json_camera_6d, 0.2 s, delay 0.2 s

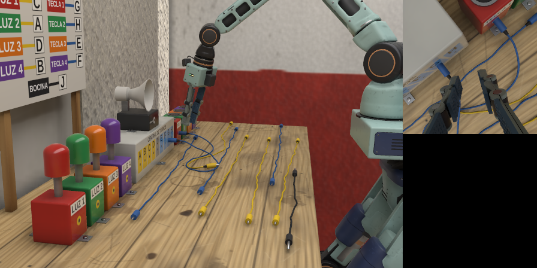R -37 -53 1558, -23 91 35, 57 -16 81, 30. Base. Camera 1205, 1 -98 -22
{"arm": {"position": [-0.037, -0.053, 1.558], "rotation": [-0.791, -0.381, 0.479, 0.568, -0.165, 0.806], "gripper": 0.030}, "base": [0.000, 0.000, 0.000]}

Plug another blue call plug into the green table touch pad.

{"arm": {"position": [-0.030, -0.061, 1.607], "rotation": [-0.583, -0.420, 0.696, 0.795, -0.115, 0.596], "gripper": 0.030}, "base": [0.000, 0.000, 0.000]}
